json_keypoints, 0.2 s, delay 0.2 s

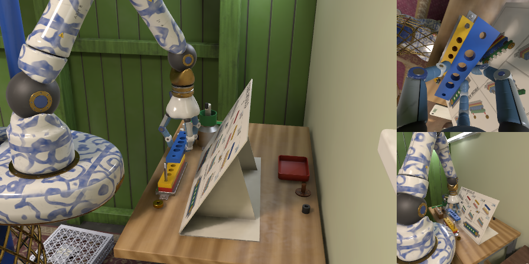R 343 245 119, 0 0 -100, 100 -1 0, 40, tips 0 -34 147, 19 15 144, -19 15 144. Base. Camera 572 -839 669, -15 89 -42, 99 17 0
{"arm": {"points": [344.0, 245.3, 238.9, 313.7, 245.5, 119.0, 373.3, 245.1, 118.7], "thumb": [0.0, -34.1, 146.7], "index": [19.4, 15.2, 144.1], "middle": [-19.4, 15.2, 144.0]}, "base": [0.0, 0.0, 0.000]}

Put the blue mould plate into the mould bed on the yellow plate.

{"arm": {"points": [338.6, 245.6, 238.5, 314.6, 245.6, 118.8, 359.6, 245.3, 118.2], "thumb": [0.0, -23.1, 143.7], "index": [15.5, 9.3, 142.1], "middle": [-15.5, 9.3, 142.1]}, "base": [0.0, 0.1, 0.000]}
